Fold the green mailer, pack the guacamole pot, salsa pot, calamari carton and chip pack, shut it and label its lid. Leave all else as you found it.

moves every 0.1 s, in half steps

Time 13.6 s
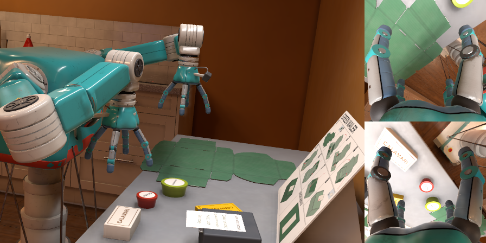C511 R469572484499600501509500600126t500427623i572500623m500572623r428500623e441541421 L506552564500600501491501400126t500573623i573500623m500427623r427500623e496510634

R497498501 L497498501
R498492499 L497492501
R498478499e494470499 L497478501e500488500
R497462501e490446497 L498462499e499474497
R497450501e491438499 L498450499e498464496
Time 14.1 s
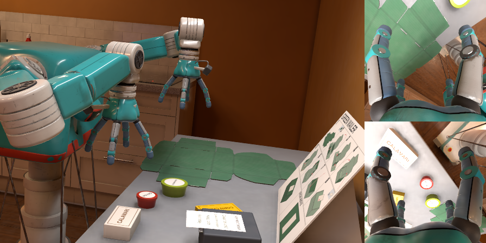C511 R469566484499600500510500600126t500427623i572500623m500572623r428500623e440535421 L506546564500600501491501400126t500573623i573500623m500427623r427500623e496507634

R497446501e494438499 L497446501e497462498
R500450500e496444500 L499448502e497462498
R499458502e496456500 L497458501e498466499
R499456502e496454500 L498458499e498464499
R498458499e494452499 L500460500e498464499
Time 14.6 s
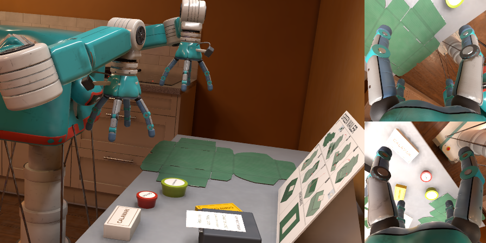C511 R469554484499600501509500600126t500427623i572500623m500572623r428500623e438520421 L506533564500600501491501400126t500573623i573500623m500427623r427500623e495496633

R498468499e494458499 L500468500e500470500
R499484502e495476497
hold
hold
R498496499
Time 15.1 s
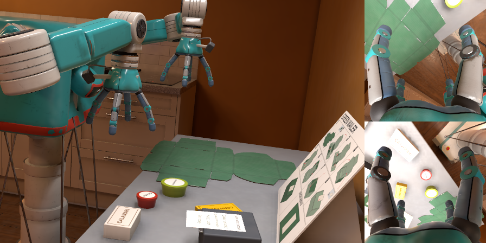C511 R469551484499600501509500600126t500427623i572500623m500572623r428500623e437514421 L506531564500600501491501400126t500573623i573500623m500427623r427500623e495493633

hold
L497494501
Lt500504498i504500498m500496498r496500498
Lt500515492i515500492m500485492r485500492
Lt500525484i525500484m500475484r475500484
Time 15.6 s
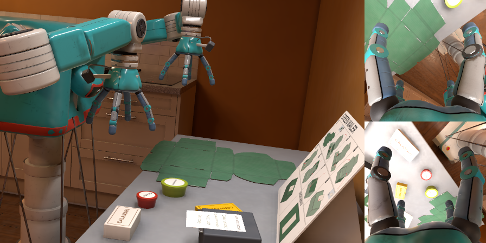C511 R469551484499600500509500600126t500427623i572500623m500572623r428500623e437514421 L506531564500600501491501400126t500581619i580500620m500420620r420500620e495492633

Lt500526480i528500479m500472479r472500479
Lt500519483i520500482m500480482r480500482
hold
Lt500504495i505500494m500495494r495500494
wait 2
Rt500496498i504500498m500504498r496500498
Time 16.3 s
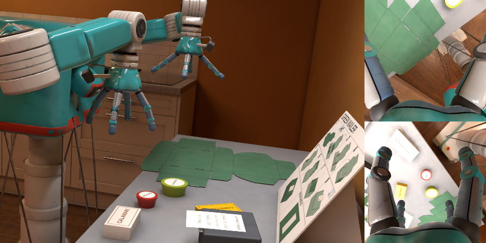C511 R469551484499600500510500600126t500427623i572500623m500572623r428500623e437514421 L506531564500600501491501400126t500604600i603500601m500397601r397500601e495492633

Rt500485492i515500492m500515492r485500492
Rt500475483i526500483m500526483r474500483
Rt500473479i528500478m500528478r472500478
Rt500481483i521500481m500521481r479500481
hold
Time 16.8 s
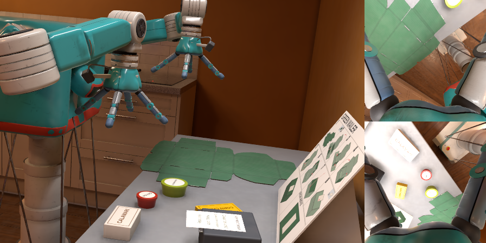C511 R469551484499600500509500600126t500397601i601500603m500601603r399500603e437514421 L506531564500600501491501400126t500604600i603500601m500397601r397500601e495492633

hold
hold
R499506502t500501501i498500502m500498502r502500502 L497508501t500499501i499500501m500501501r501500501
R499514502t500511509i489500510m500489510r511500510e497500498 L497516501t500491508i490500509m500510509r510500509
R498512499t500512510i488500510m500488510r512500510e491494495 Lt500490509i490500509m500510509r510500509
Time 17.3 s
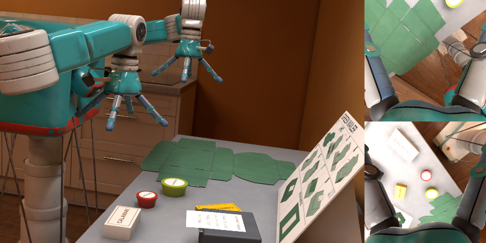C511 R469553484499600500510500600126t500404608i597500607m500597607r403500607e437514420 L506533564500600501491501400126t500597608i598500607m500402607r402500607e496493633

Rt500508506i493500506m500493506r507500506 Li492500506m500508506r508500506
R497496501i499500500m500499500r501500500 L498496499i498500500m500502500r502500500
Rt500497495i502500497m500502497r498500497 Lt500502496i502500497m500498497r498500497
Rt500504502i514500486m500514486r486500486 Lt500495502i514500486m500486486r486500486
Rt500508506 Lt500493505r485500485
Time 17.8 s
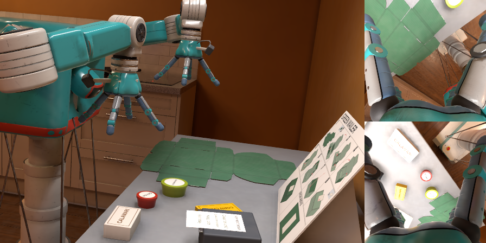C511 R469553484499600500510500600126t500410611i594500610m500594610r406500610e437514420 L506533564500600501491501400126t500591611i594500610m500406610r406500610e496494633

Rt500512509i513500487m500513487r487500487 Lt500488509i513500487m500487487
R497496501t500513509 L497496501t500488508
Rt500513508 Lt500487508
Rt500512504 L497496501t500488505
Rt500510502 Lt500491503
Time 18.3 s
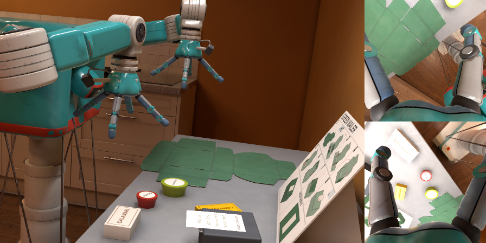C511 R469553484499600500509500600126t500428623i603500601m500603601r397500601e437514420 L506533564500600501491501400126t500573622i603500601m500397601r397500602e496494633

Lt500493501
Rt500501500 Lt500497500
Lt500499500 B499500495
Lt500501500 B498500486
B496500475
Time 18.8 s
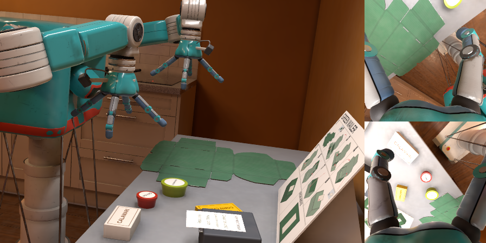C511 R467553483499600500512500599126t500431623i603500601m500603601r397500601e434514420 L506533562500600501488501401126t500569623i603500601m500397601r397500602e496494632

R494496499t500499500 B494499465
Rt500495499i494500506m500494506r506500506 Lt500509497i498500502m500502502r501500501 B493498457
R498498499t500491497i498500502m500498502r502500502 L499498497t500498501i489500511m500512511r510500510 B491497448
Rt500501500i490500508m500490508r510500508 Lt500503500i494500506m500506506r505500505 B490496439
R498498499t500504501i494500504m500494504r506500504 Lt500496502i492500506m500507505r508500506 B489494431
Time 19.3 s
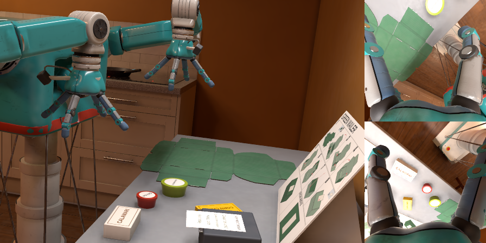C511 R447553475499600501529500596126t500427622i595500610m500595610r405500610e407513419 L500533546500600501472501404126t500572623i595500610m500407611r404500609e502494619

Ri496500502m500496502r504500502 Li496500502m500501499r505500502 B488492424
Rt500502501 Lt500497500i499500499r501500500 B487491415
R498498499i502500497m500502497r498500497 L498498499t500497500i499500499m500498497r502500499 B487489407
Rt500496499i508500493m500508493r492500493 Lt500497500i493500504m500495495r507500504 B487487404
Rt500509503i493500505m500493505r507500505 Lt500499500i490500507m500486486r510500506 B487485402
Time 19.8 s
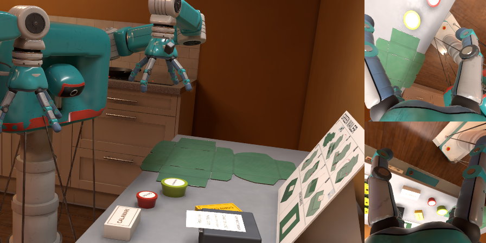C511 R418553471499600501552500586126t500429623i592500612m500592612r408500612e365513426 L486533527501600500449501414126t500567623i589500613m500409613r412500613e507494596

Rt500524504i475500513m500475513r525500513 L500498500i490500507r511500508 B488483399
R497498501t500494498i509500492m500509492r491500492 Li488500507r513500508 B489481397
Rt500494498i507500493m500507493r493500493 Lt500499500i486500506r512500506 B490479400
Rt500490497i509500492m500509492r491500492 Lt500499500i487500505r513500504 B492477404
Ri500500498m500500498r500500498 Lt500501500i490500503r512500502 B493475410
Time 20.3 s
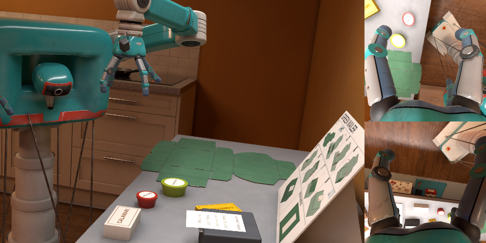C511 R386553473500600501573500568126t500432624i589500613m500589614r411500613e323513446 L467533508501600500427501432126t500567623i571500623m500399603r430500623e506494569

Rt500502499i493500504m500493504r507500504 Li488500501r513500501 B494473423
Rt500503500i488500508m500488508r512500508 Lt500501500i488500500m500497496r513500500 B495471433
R502496501t500501500i487500508m500487508r513500508 Lt500499500i489500500r512500500 B497470444
Rt500499500i487500507m500487507r513500507 Li489500500r512500500 B498468460
Ri487500504m500487504r513500504 L502498501t500498500i488500500r512500500 B498466474
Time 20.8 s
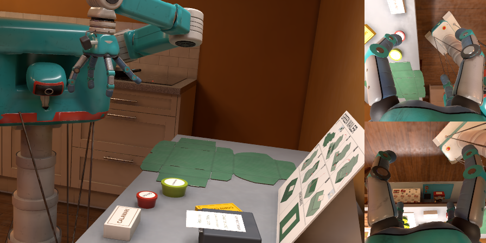C511 R368553477500600501584500554126t500434623i575500622m500574622r425500622e299513464 L454533497501600500416501446126t500567623i554500623m500399603r448500623e503494549

Ri489500502m500489502r511500502 Lt500497500i488500500r505500500 B499465487
Ri488500501m500487501r512500501 Lt500492500i496500500r505500500 B497465492
R497498501t500501500i488500500m500488500r512500500 L496496502t500491500i496500500r503500500 B490464504
Rt500506500i488500500m500489500r511500500 Lt500492500 B479465497
Rt500509500i489500500m500489500r511500500 Lt500494500 B470467490
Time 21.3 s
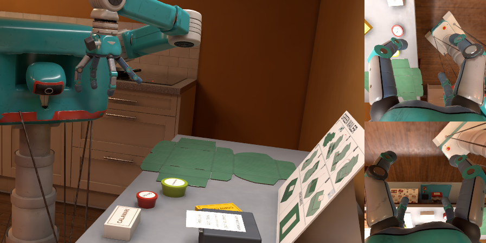C511 R369553482499600501582500557107t500437623i556500623m500556623r443500623e299513465 L454533505500600500418501442126t500557623i546500623m500399603r454500623e501494557

Rt500510500i488500500m500489500r512500500 Lt500495500 B462469490
Rt500509500i488500500m500489500r512500500 Lt500495500 B454470491
Rt500508500i488500500m500489500r512500500 L501498503t500496500 B447471494
Rt500508500i490500500m500489500r510500500 Lt500496500 B442473497
Rt500509500i495500500m500495500r505500500 B436474499
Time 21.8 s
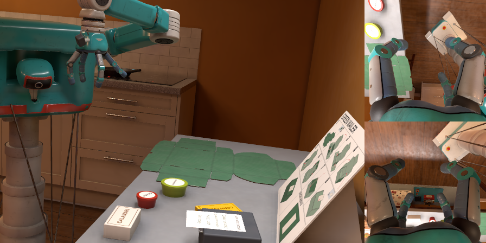C511 R357553503500600501578500562078t500450623i541500623m500541623r459500623e290513481 L440533532501600500422501438126t500550623i545500623m500399603r455500623e485494585

Rt500509500i496500500m500495500r504500500 L498496503t500497500 B433477499
Rt500509500 B432479499
R501498503t500506499i487500497m500486497r514500497 Lt500498500 B432480500
Rt500501500i499500500m500499500r501500500 B433482500
Rt500503500r499500500 Lt500502500i498500500m500498497r502500500 B435484499
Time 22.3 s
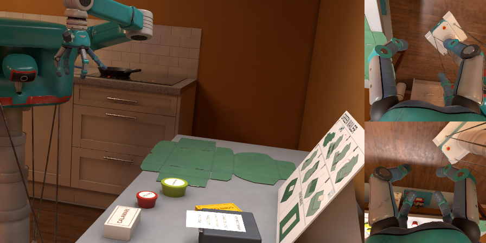C511 R341553531499600501573500568060t500460623i533500622m500533623r467500622e276513503 L421533566501600500427501431126t500547623i545500623m500399603r455500623e462494621

L499498502t500496500i479500496m500509509r521500496 B439486498
Lt500506500i500500499m500500501r501500500 B445488496
Lt500498500i504500500m500507505r497500500 B452489494
Lm500505503 B461490492
Lm500505503 B469491490
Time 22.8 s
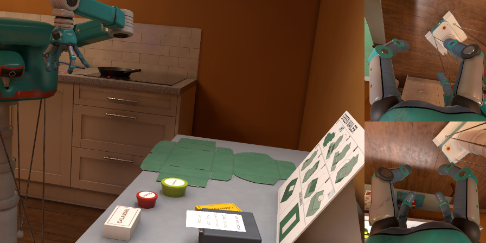C511 R327553549500600501569500572062t500462623i537500623m500537623r463500623e263513519 L406533589501600500431501427125t500547623i544500623m500408612r457500623e442494649

Lt500497499i502500500m500500498 B478492487
Lt500503499m500497496 B487493483
Lt500503500 B497493484
Lt500504500 B507492496
Lm500485485 B517492517
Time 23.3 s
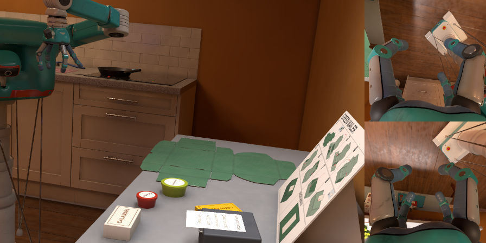C511 R322553551500600501572500570062t500462623i537500623m500537623r463500623e256513524 L402533588501600500429501430125t500549623i545500623m500410614r456500623e438494649

Lt500496500 B527493542
R504498500 L503498502t500491500i480500497m500501500r519500497 B534495565
Lt500504500i500500501m500494494r499500500 B541497580
L503498502t500499500i503500500m500504503 B548500589
R503498499 Lm500502500 B553503594
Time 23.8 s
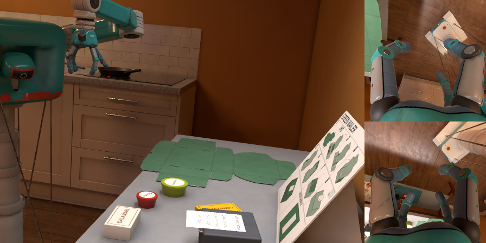C511 R356553538500600501558499582062t500462623i537500623m500537623r463500623e290514502 L427533589501600500443501418126t500547623i542500623m500404609r458500623e452494653

Li505500500m500505503 B558506595
Lm500501500 B560508590
Lt500503500m500498497 B560510581
Lt500504500m500497496 B560513569
Lt500504500m500497496 B558514556
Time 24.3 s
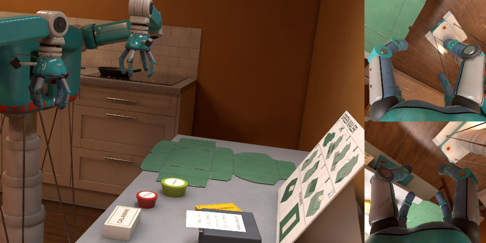C511 R419553534499600501526500597062t500462623i537500623m500537623r463500623e369514478 L468533607500600501475501403124t500548623i545500623m500410614r455500623e467494676

Lt500498500m500497496 B554516543
Lt500495500i484500498r516500498 B548517536
Lt500481498i467500491m500512508r533500491 B540519528
R495496501 Lt500471492i455500479m500531514r545500480 B533520520
L496496500t500508500i512500501m500489490r488500502 B526521509
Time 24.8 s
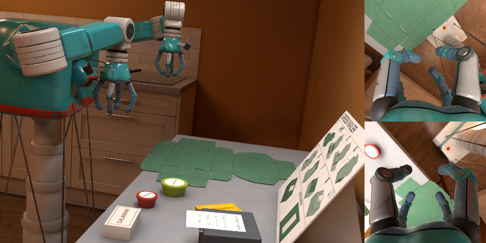C511 R459553540499600500506500600062t500462623i537500623m500537623r463500623e425514475 L493533621500600501495501400087t500527619i511500613m500426624r489500613e479494690

Lt500514502m500490491r473500507 B517522498
Lt500518503m500492494 B508523487
R491496499 Lm500513506
Lm500515509
L500498500
